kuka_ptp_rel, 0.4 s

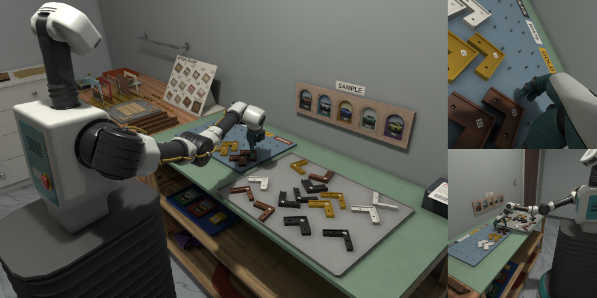R joints 65 -13 39 10 -64 -29, 723 -32 56, 3 1 -100, 81 59 2, 84, tips 15 -3 124, 24 96 125, 6 96 125, -10 42 62, -22 39 56. Torso joints 268. Base. Camera -292 -822 754, 64 60 -47, 66 -75 -6

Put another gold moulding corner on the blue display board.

PTP_REL {A1 0.15, A2 0.04, A3 0.09, A4 0.04, A5 -0.24, A6 0.04}
GRIP(83.6)
SET_ring({ring_x 0.0, ring_y 0.1, ring_z 1.2})
SET_little({little_x 0.0, little_y -0.2, little_z 2.3})
